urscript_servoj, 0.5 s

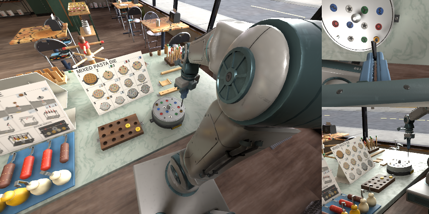R joints -9 -6 -27 123 -3 62 -34, 367 -115 199, 0 0 -100, 29 -96 0, 4. Torso joints 441. Camera -4 127 627, 61 -19 -77, -30 -95 0
servoj([-0.1485, -0.1091, -0.4731, 2.1529, -0.0508, 1.0876, -0.5947])
rq_move(245)
set_torso([0.441])

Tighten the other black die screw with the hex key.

servoj([-0.1479, -0.1090, -0.4770, 2.1591, -0.0608, 1.0821, -0.6292])
rq_move(255)
